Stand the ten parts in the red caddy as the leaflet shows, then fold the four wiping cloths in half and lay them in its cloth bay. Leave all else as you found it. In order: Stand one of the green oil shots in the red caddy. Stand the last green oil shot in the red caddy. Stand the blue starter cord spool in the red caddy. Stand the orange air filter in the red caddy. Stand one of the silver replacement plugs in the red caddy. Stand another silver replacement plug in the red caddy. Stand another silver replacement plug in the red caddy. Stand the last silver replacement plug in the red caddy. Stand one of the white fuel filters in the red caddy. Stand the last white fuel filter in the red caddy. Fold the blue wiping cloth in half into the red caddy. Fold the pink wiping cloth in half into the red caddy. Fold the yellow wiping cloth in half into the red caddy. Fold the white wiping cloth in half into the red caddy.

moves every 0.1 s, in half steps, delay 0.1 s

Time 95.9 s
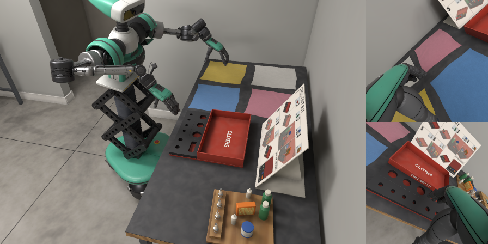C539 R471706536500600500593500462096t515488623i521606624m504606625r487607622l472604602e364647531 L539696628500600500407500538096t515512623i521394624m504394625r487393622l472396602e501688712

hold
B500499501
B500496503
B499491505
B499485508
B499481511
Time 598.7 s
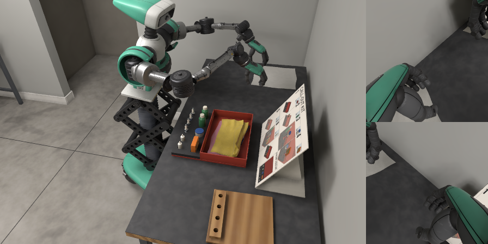C539 R587700581504600508599497489044t515517624i521576625m504576625r487577621l473579609e495664524 L600700627499600491410503544044t515483625i521424625m504424625r487423622l473421609e531674709

R547502565 L547502565
R541500553 L541500556500500500500
R531500539 L531500539
R522500525 L522500525
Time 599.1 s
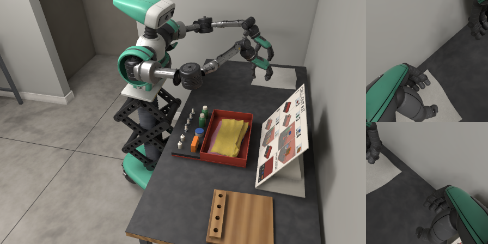C539 R596701593504600508599497489044t515517624i521576625m504576625r487577621l473579609e503664537 L609701639498600491410502544044t515483625i521424625m504424625r487423622l473421609e529675712

R511500512 L511500512
L504498505
hold
hold
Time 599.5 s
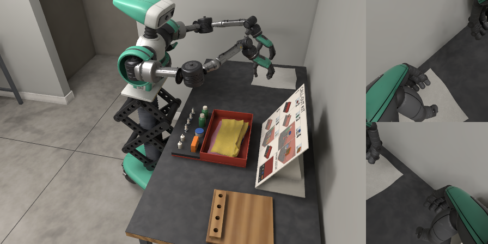C539 R597701594505600508599496489044t515517624i521576625m504576625r487577621l473579609e504664539 L611701641499600491410503544044t515483625i521424625m504424625r487423622l473421609e529675712

R500500500
B500503500
B500512500
B501523500
L501502508 B502535500
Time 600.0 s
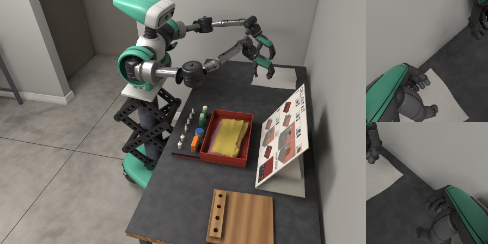C539 R598701596505599509599496489044t515517624i521576625m504576625r487577621l473579609e506664544 L611700642499600492410503544044t515483625i521424625m504424625r487423622l473421609e531675716

B502544500
B502551500
B502555500
B502556500
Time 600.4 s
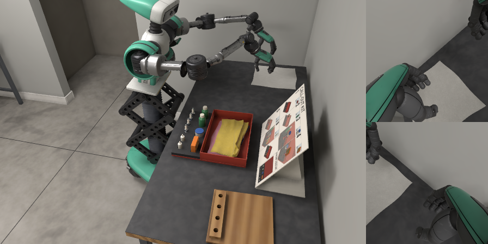C539 R605701616505600509599496489044t515517624i521576625m504576625r487577621l473579609e512664563 L618701662499600491410503544044t515483625i521424625m504424625r487423622l473421609e537675736

B502555500
B502552500
B502546500
B502538500
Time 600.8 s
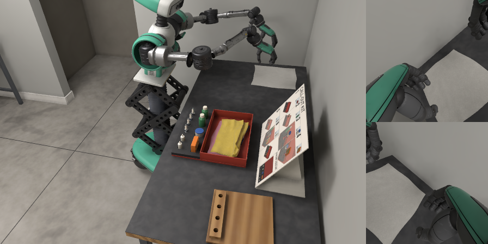C539 R612701638505600508599496489044t515517624i521576625m504576625r487577621l473579609e519664584 L625701684499600491410503544044t515483625i521424625m504424625r487423622l473421609e544675757

B501528500
R497498493 B501516500
hold
hold
